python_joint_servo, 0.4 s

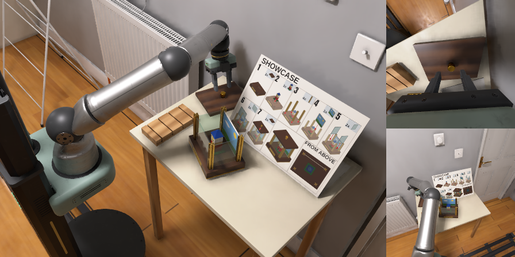R joints -147 -61 -121 75 -63 84 138, 648 -77 869, -8 -27 -96, 95 -31 0, 47. Torso joints 452. Camera -221 -863 1850, 46 51 -72, 74 -67 1
arm.servo_j([-2.574, -1.057, -2.115, 1.312, -1.098, 1.461, 2.415])
arm.gripper.move(0.047)
torso.move(0.452)

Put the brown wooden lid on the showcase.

arm.servo_j([-2.571, -1.100, -2.141, 1.328, -1.130, 1.412, 2.431])
